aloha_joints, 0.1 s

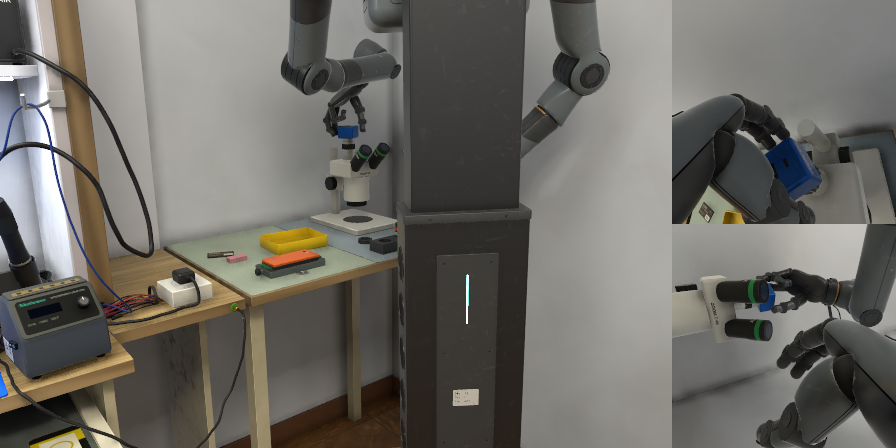R joints 20 27 -92 73 -84 -80 98, 428 -5 961, 90 -21 -38, 43 60 68, 60, tips 16 8 124, 27 85 125, 6 85 125, -13 40 66. L joints 32 15 -36 80 1 -101 99, 610 182 1043, -4 -12 -99, -46 -88 13, 73, tips 17 -2 124, 28 -91 125, 6 -92 125, -13 -40 66. Torso joints 895. Base. Camera -1078 252 1178, 97 -2 -24, -2 -100 -2
[0.554, 0.270, -0.637, 1.394, 0.014, -1.758, 1.728, 0.76, 0.017, -0.002, 0.124, 0.028, -0.091, 0.125, 0.006, -0.092, 0.125, -0.013, -0.040, 0.066, 0.344, 0.477, -1.609, 1.268, -1.465, -1.391, 1.713, 0.63, 0.016, 0.008, 0.124, 0.027, 0.085, 0.125, 0.006, 0.085, 0.125, -0.013, 0.040, 0.066, 0.895, 0.000, 0.000, 0.000]

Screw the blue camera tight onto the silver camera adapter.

[0.554, 0.272, -0.638, 1.394, 0.015, -1.754, 1.723, 0.66, 0.017, -0.007, 0.124, 0.027, -0.086, 0.125, 0.006, -0.087, 0.125, -0.013, -0.040, 0.066, 0.344, 0.477, -1.609, 1.268, -1.465, -1.391, 1.713, 0.63, 0.017, 0.008, 0.124, 0.027, 0.085, 0.125, 0.006, 0.085, 0.125, -0.013, 0.040, 0.066, 0.895, 0.000, 0.000, 0.000]
